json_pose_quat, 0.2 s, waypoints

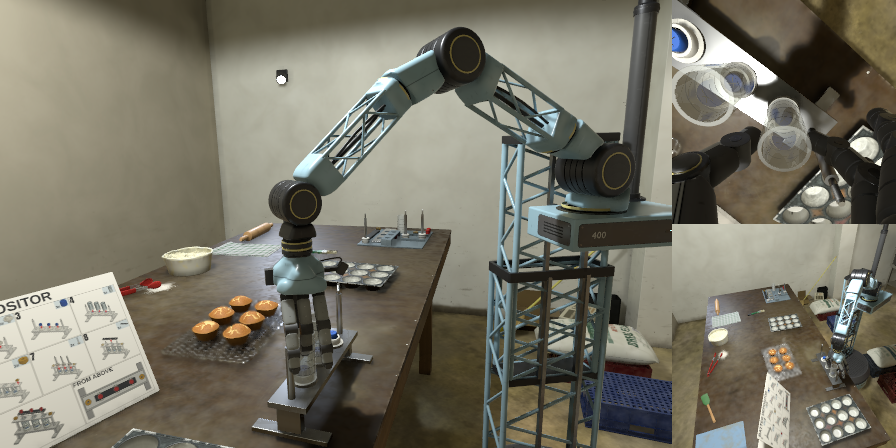R 294 -773 169, 1 0 -100, 99 15 1, 44, tips 0 -35 175, 30 94 176, 0 32 177, -30 95 176. Base. Camera 1113 -778 566, -98 10 -20, 11 99 -3
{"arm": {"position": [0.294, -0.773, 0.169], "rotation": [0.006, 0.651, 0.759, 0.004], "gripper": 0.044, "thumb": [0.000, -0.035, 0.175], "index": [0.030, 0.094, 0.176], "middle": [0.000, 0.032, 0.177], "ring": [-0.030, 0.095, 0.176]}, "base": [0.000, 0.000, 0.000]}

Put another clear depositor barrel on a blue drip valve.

{"arm": {"position": [0.295, -0.773, 0.169], "gripper": 0.031, "thumb": [0.000, -0.036, 0.175], "index": [0.030, 0.095, 0.176], "middle": [0.000, 0.032, 0.178]}}
